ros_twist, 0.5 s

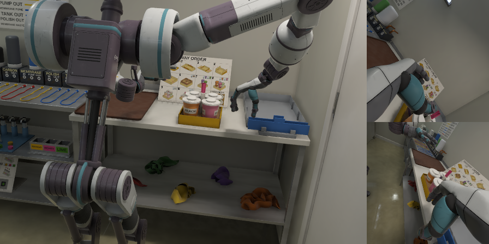R 447 -518 942, -1 0 -100, 58 81 0, 82, tips 21 7 153, 30 109 155, 6 109 155. L 538 -119 1055, 54 -84 3, -84 -54 -3, 69, tips 21 -13 153, 30 -103 155, 6 -103 155. Base. Camera -1121 -403 1452, 93 10 -35, 13 -99 6

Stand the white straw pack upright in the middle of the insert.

right_twist: {linear: {x: 0.000, y: 0.000, z: 0.000}, angular: {x: 0.00, y: 0.00, z: 0.00}}
right_gripper: {position: 0.082}
right_thumb: {thumb_x: 0.000, thumb_y: 0.000, thumb_z: 0.000}
right_index: {index_x: 0.000, index_y: 0.000, index_z: 0.000}
right_middle: {middle_x: 0.000, middle_y: 0.000, middle_z: 0.000}
left_twist: {linear: {x: 0.001, y: 0.001, z: 0.000}, angular: {x: 0.00, y: 0.00, z: 0.00}}
left_gripper: {position: 0.070}
left_thumb: {thumb_x: 0.000, thumb_y: 0.000, thumb_z: 0.000}
left_index: {index_x: 0.000, index_y: 0.000, index_z: 0.000}
left_middle: {middle_x: 0.000, middle_y: 0.000, middle_z: 0.000}
cmd_vel: {linear: {x: 0.000, y: 0.000}, angular: {z: 0.000}}
